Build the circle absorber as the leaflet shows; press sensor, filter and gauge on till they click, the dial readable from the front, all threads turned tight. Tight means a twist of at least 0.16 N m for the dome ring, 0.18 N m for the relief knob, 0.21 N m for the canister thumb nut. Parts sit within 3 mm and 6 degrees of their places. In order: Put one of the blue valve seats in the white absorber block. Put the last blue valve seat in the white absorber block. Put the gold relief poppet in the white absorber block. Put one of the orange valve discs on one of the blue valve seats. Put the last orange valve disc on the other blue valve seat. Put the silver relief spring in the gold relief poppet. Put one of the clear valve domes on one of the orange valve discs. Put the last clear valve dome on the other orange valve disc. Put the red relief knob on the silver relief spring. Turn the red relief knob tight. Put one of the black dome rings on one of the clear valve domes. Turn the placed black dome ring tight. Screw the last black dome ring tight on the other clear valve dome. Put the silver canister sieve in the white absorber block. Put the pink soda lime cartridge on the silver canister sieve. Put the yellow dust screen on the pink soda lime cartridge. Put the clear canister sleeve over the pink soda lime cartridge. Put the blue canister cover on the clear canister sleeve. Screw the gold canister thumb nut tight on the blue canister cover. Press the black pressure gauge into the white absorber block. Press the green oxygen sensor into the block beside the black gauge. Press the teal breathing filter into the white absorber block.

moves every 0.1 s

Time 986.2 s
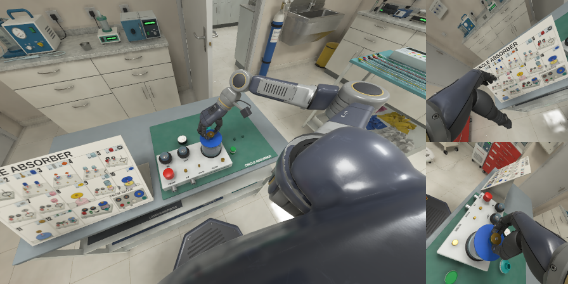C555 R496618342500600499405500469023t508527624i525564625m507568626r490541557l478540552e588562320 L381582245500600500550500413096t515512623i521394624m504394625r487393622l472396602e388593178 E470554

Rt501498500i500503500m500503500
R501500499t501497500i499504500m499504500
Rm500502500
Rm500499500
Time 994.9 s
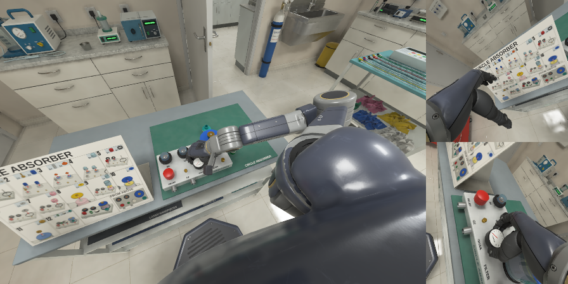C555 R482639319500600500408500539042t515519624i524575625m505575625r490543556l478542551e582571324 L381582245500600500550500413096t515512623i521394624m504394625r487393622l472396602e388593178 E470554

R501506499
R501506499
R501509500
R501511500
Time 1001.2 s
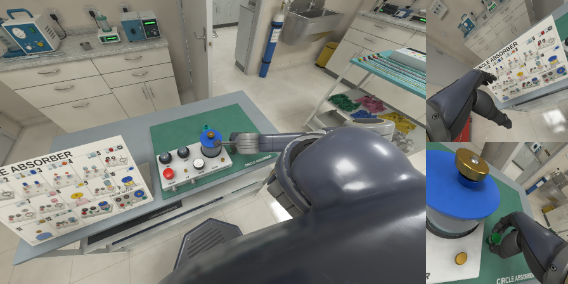C555 R523649343499600500500500600023t515527625i524565626m506565626r490540566l479539560e599577305 L381582245500600500550500413096t515512623i521394624m504394625r487393622l472396602e388594179 E470554

Rt500506498i500498499m500497498
Rt501513496i499496498m500494497r500500498l500500498
Rt502518495i499494498m500492497r500500497l501500497
Rt501513497i499494499m500494498r500500497
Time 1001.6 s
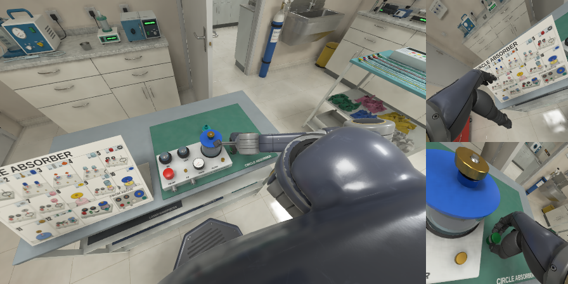C555 R523649343499600500500500600021t515528624i524565625m506564625r490540565l479539559e599577305 L381582245500600500550500413096t515512623i521394624m504394625r487393622l472396602e387594179 E470554

R500498499r500500497l501501497
R500496499i499494498m499493498r500500497
R500491500t501513497r500500497l500500498e500491504
R501483500t501514496i499493498m500493497r500500497l500500498
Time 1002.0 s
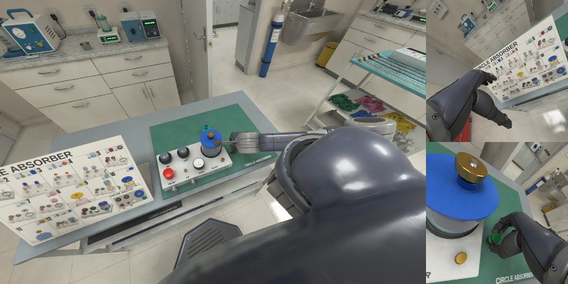C555 R522647343499600500500500600021t515528624i524564625m506564626r490540561l479540555e599575305 L381582245500600500550500413096t515512623i521394624m504394625r487393622l472396602e387594179 E470554

R501467499l500500498
R499453498500499500500r500501497l500501498
R491446494500494500500t501515496l500501498e499465505
R481445488500489500500t501516495i499492497m499492497e496462509 Le500500500
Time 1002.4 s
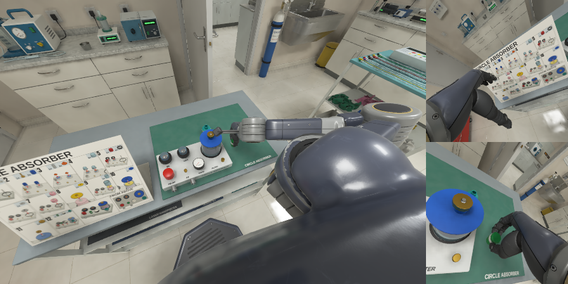C555 R521629342499600500496500600021t515529624i524564626m506564625r490541557l479541552e600563306 L381582245500600500550500413096t515512623i521394624m504394625r487393622l472396602e387594179 E470554

R469453481500481500500t501517495m499491497r499501499l500501499e491469513
R458464475500474500500e483478520
R450477472500469500500i498492498r500501499e475487528
R446491470500467500500r500502499e469496534
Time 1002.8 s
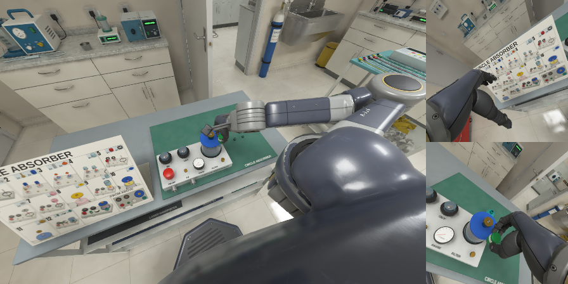C555 R503612333500600501461499592020t515529624i524564625m506564625r490542556l478542551e593553315 L381582245500600500550500413096t515512623i521394624m504394625r487393622l472396602e388594179 E470554

R447506470500468500500e464506536
R449519471500469501500e461515533
R452528473500470501500e460521529
R456533474500473501500e459524525 Le500498497
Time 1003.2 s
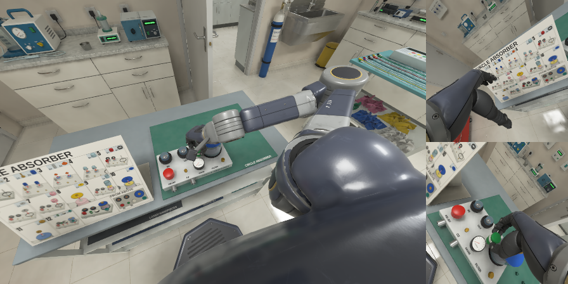C555 R481619320500600501423500563020t515529624i524565625m506564625r490543556l478542551e575558330 L381582245500600500550500413096t515512623i521394624m504394625r487393622l472396602e388594179 E470554

R465533479500478500500
R474529485500484500500
R486523492500491501500
R495516496500496501500
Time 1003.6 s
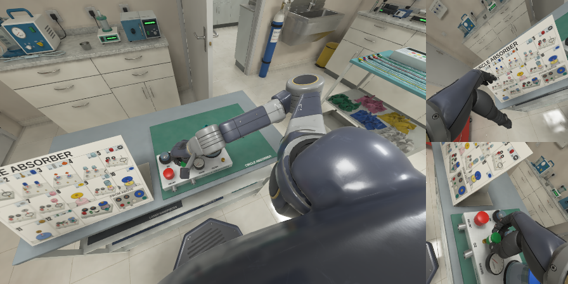C555 R469631314500600500409500542020t515529624i524565625m506564625r490543556l478542551e563566336 L381582245500600500550500413096t515512623i521394624m504394625r487393622l472396602e388593178 E470554

R500509498
R501504500
R501502500
hold
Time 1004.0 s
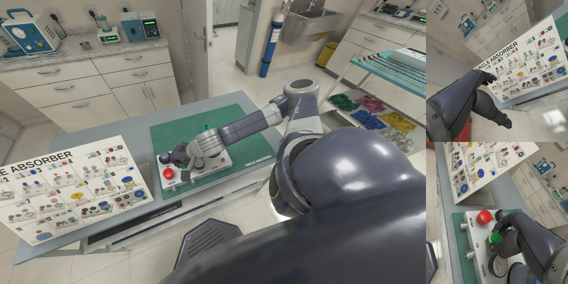C555 R468634313500600501409499541020t515529624i524565625m506564625r490543556l478542551e563569335 L381582245500600500550500413096t515512623i521394624m504394625r487393622l472396602e388593178 E470554

hold
hold
R501501499500500501500
R502503499501500502500
R502503499501500502500
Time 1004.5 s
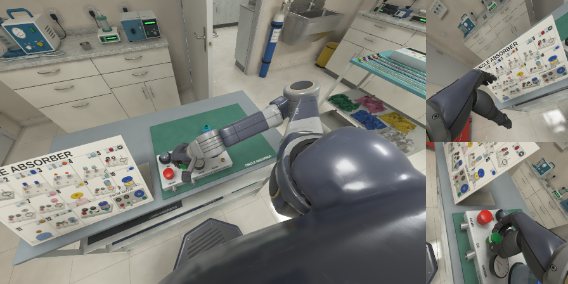C555 R468635313498600501409498541020t515529624i524565625m506564625r490543556l478542551e564570335 L381582245500600500550500413096t515512623i521394624m504394625r487393622l472396602e388593178 E470554

R501503500
R501504500
R501503500
R501501500
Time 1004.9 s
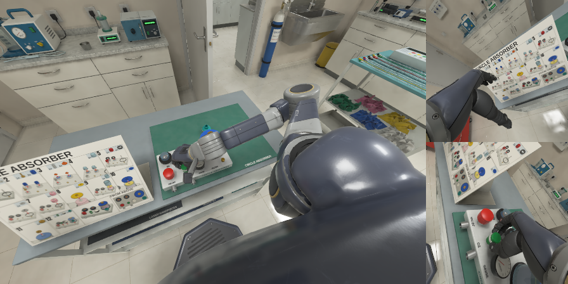C555 R468637313497600501409497541020t515529624i524565625m506564625r490543556l478542551e565572334 L381582245500600500550500413096t515512623i521394624m504394625r487393622l472396602e388593178 E470554

hold
R501500499
hold
Rt500518494i499490497
R501501499t502529489i498485495m500486494r500500501
R501504499t504537483i497481493m500482491
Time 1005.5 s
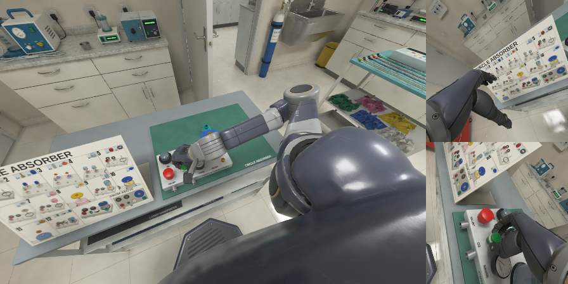C555 R468637313497600501409497541020t515529624i524564625m506564625r490543556l478542551e565572334 L381582245500600500550500413096t515512623i521394624m504394625r487393622l472396602e388593178 E470554

R501506500i497481493
R501506500t504537483i497480492m499481491r500500499
R501506499
R501509499e498503500
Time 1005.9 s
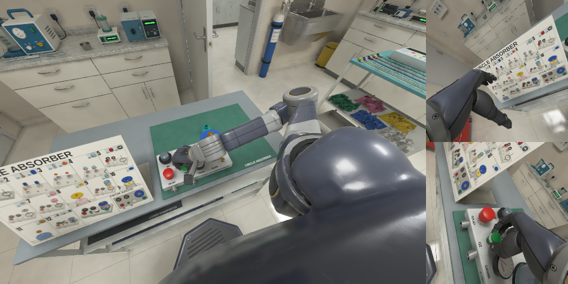C555 R468639313497600501409497541019t514530624i524564625m506564625r490543556l478542551e565574334 L381582245500600500550500413096t515512623i521394624m504394625r487393622l472396602e388593178 E470554

R501511500
R501513500
R501514500
hold
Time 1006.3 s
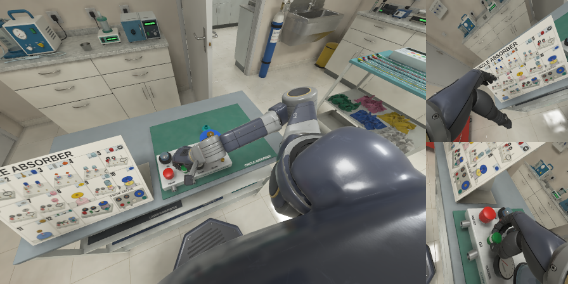C555 R467640314496600502409496541018t513530624i524563624m505563624r490543556l478542551e564574335 L381582246500600500550500413096t515512623i521394624m504394625r487393622l472396602e388594179 E470554

hold
R502508500
R502504500
R501500500
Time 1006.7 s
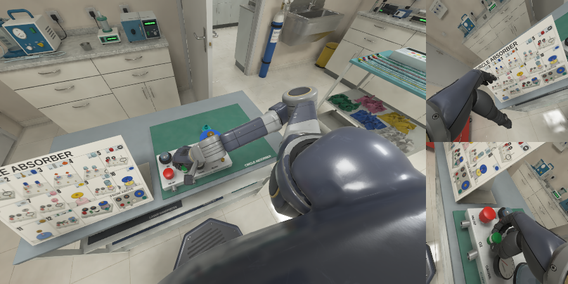C555 R468639314497600501409497541018t513529624i524563624m505563625r490543556l478542551e564574334 L381582245500600500550500413096t515512623i521394624m504394625r487393622l472396602e388593179 E470554

R501496500
R501496500t507538483i497482494
hold
hold
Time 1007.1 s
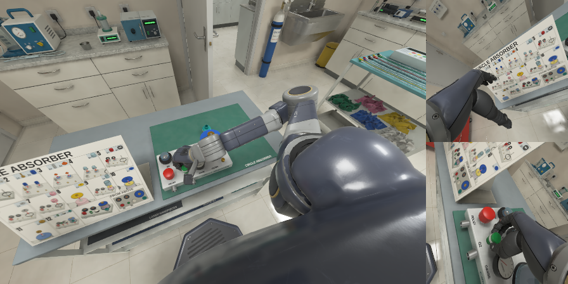C555 R468639313498600501409497541019t514529624i525563625m505563625r490543556l478542551e565573334 L381582245500600500550500413096t515512623i521394624m504394625r487393622l472396602e388593178 E470554

R501497499
Rt504530488i497486495m500486494
R501498499t501510497i499495498m500495498
R501499499t500499500i500501500m500501500
Rt500498500i500502500m500502500
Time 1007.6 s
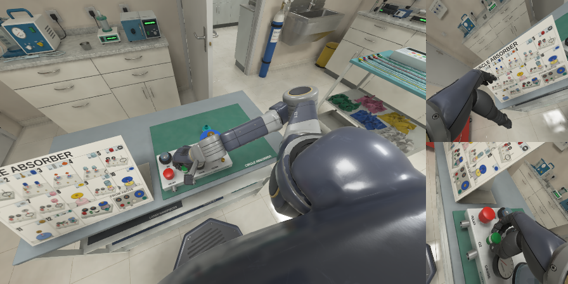C555 R468639313497600501409497541021t514528624i525564625m506564625r490543556l478542551e565573334 L381582245500600500550500413096t515512623i521394624m504394625r487393622l472396602e388593178 E470554

Rt500497500i500503500m500503500
Rt500497500i500504500m500504500
R501499500t501493500i499508500m500508500r500498504l501498502
R501494500i499506500m500506500r500499504l500498505
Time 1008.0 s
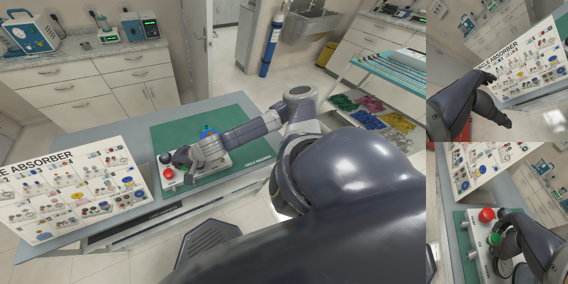C555 R468638313497600501409497541034t514522624i525571625m506572625r490542558l479540552e565573334 L381582245500600500550500413096t515512623i521394624m504394625r487393622l472396602e388593178 E470554

R502487502t501498500i499502500m501502500r500498507l501498505
R504478510500497500500l500499502
R508471521501494499500r500499505l500500502e514452497 Le500500499
R512471531501491499500r500500502l500500502
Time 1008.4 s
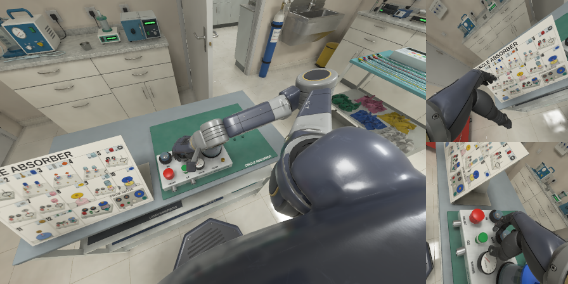C555 R471628320498600502406498535035t515522624i524572625m507572625r490540565l478539557e568561334 L381582245500600500550500413096t515512623i521394624m504394625r487393622l472396602e388593178 E470554

R513474537501489499500r500500502e519446486
R514478542502488499500l501500502e519470485
R514482543502488499500e520492487
R515486544501487500500
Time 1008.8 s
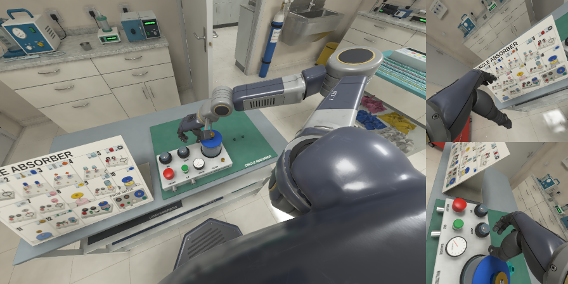C555 R476619339499600504402499518035t515522624i524572625m507572625r490540566l479539559e576546328 L381582245500600500550500413096t515512623i521394624m504394625r487393622l472396602e388593178 E470554

R517494548502485500500l500500501
R519503552503484499500
R519513552503484499500
R517521550503485499500e491534506
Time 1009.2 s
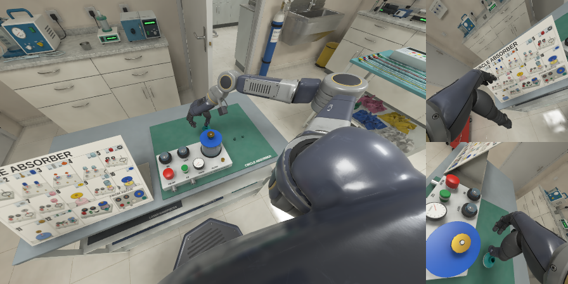C555 R484622362498600507400499495035t515522624i524572625m507572625r490540566l479539560e580560327 L381582245500600500550500413096t515512623i521394624m504394625r487393622l472396602e388593178 E470554

R515525544503486500500e485529508
R513526537502489500500e482523509
R509527526502492499500
R506525515502495499500
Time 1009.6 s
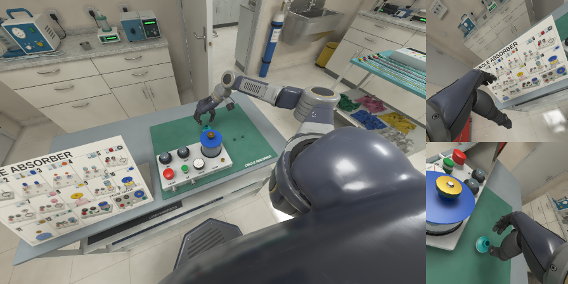C555 R489634376498600509402500480035t515522624i524572625m507572625r490540566l479539560e573571330 L381582245500600500550500413096t515512623i521394624m504394625r487393622l472396602e388593178 E470554

R503521506
R502515502
R501507500501500500500
hold
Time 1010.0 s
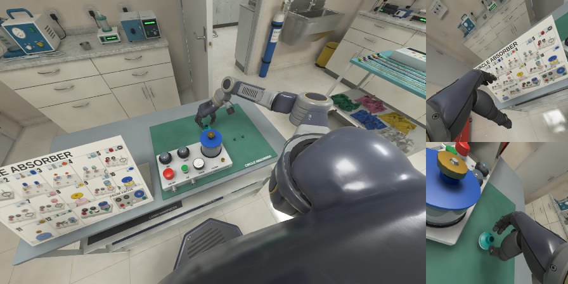C555 R489639377498599510402500479035t515522624i524572625m507572625r490540566l479539560e572576330 L381582245500600500550500413096t515512623i521394624m504394625r487393622l472396602e388593178 E470554

hold
R500504499t500501500i500499500m500499500
R499509499t501505499i500497499m500497499r500500499l500500499
R499511499t500501500i500499500m500499500r499500500l501500500
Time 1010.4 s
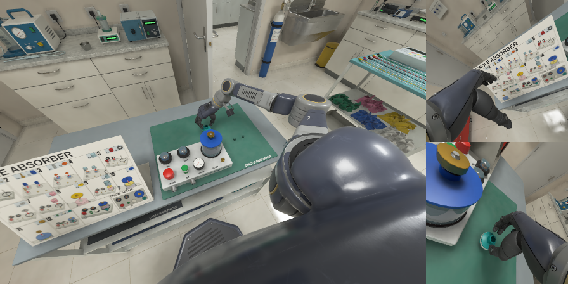C555 R489642377498599510402500479031t515524624i524570625m507570625r490540566l479539559e571577330 L381582245500600500550500413096t515512623i521394624m504394625r487393622l472396602e388593178 E470554

R500510500t501505499i500498499m500498499r500500499l500500499e497502501
R501507499t500501500i500498500m500497500r500500501l500500501
R501503499t500503500i500496500m500496500
Rt500502501m500496501
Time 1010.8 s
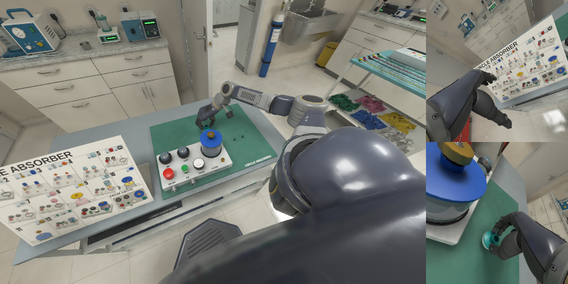C555 R489645377498599510402500479025t515527624i524567625m507567625r490540566l479539560e571578330 L381582245500600500550500413096t515512623i521394624m504394625r487393622l472396602e388593178 E470554

Ri500497500m500496500
Rt500503500i500496500m500495500
Rt500505500m500495500
Ri500496500m500495500
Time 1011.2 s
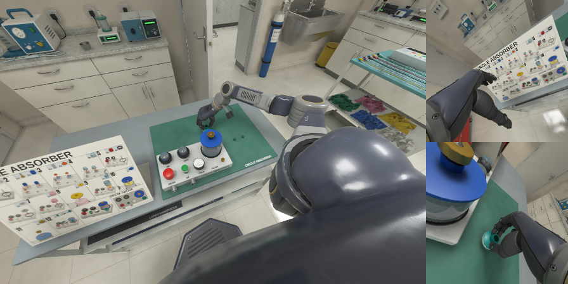C555 R489645377498599510402500479018t515530625i524563625m507562626r490540567l479539560e571578330 L381582245500600500550500413096t515512623i521394624m504394625r487393622l472396602e388593178 E470554

Rt500499500i500496500m500499500
Ri500496500
Rt500504499i499500500m500498499
R501499500t501511497i499500499m500495498r500500498l500500498
